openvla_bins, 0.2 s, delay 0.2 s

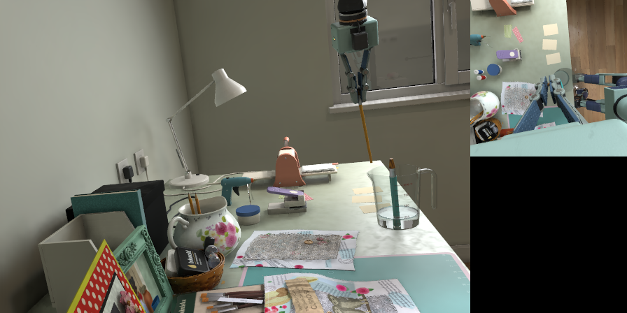R 310 -157 1102, 19 86 47, 98 -20 -3, 7. Camera 450, -13 -97 -20

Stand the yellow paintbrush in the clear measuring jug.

137 126 130 125 137 126 0
